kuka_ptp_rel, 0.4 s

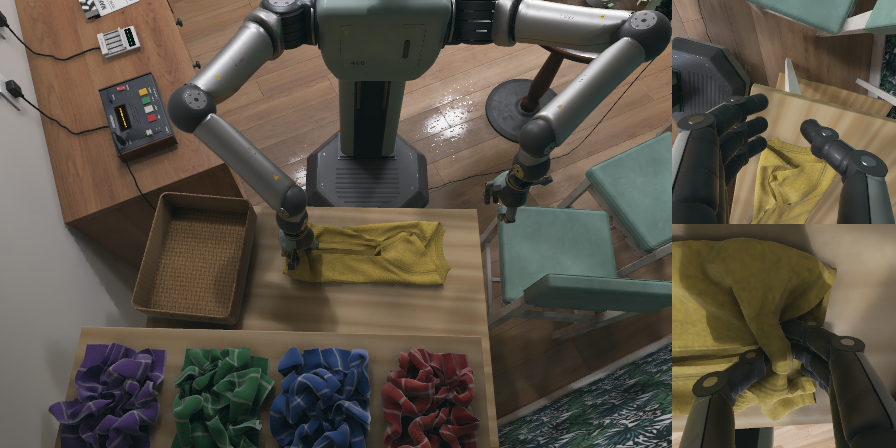R joints 104 34 -125 99 -62 6 -116, 531 -215 761, 0 -2 -100, 0 -100 2, 8, tips 0 -17 146, 23 7 147, 0 9 147, -23 23 146. L joints 131 55 -135 120 -71 15 -21, 451 319 881, -1 0 -100, 99 17 -1, 30, tips 0 25 145, 23 -23 147, 0 -23 146, -23 -23 146. Torso joints 631. Base. Camera 958 -72 2008, -38 -3 -93, -2 100 -3

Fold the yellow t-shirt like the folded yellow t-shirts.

R: PTP_REL {A1 -0.17, A2 -0.61, A3 0.25, A4 -0.27, A5 -0.08, A6 0.08, A7 0.39}
R: GRIP(0.0)
R: SET_thumb({thumb_x 0.0, thumb_y -1.6, thumb_z 1.1})
R: SET_index({index_x 0.0, index_y -3.9, index_z 0.7})
R: SET_middle({middle_x 0.0, middle_y -4.1, middle_z 0.0})
R: SET_ring({ring_x 0.0, ring_y -3.0, ring_z -0.1})
L: GRIP(30.8)
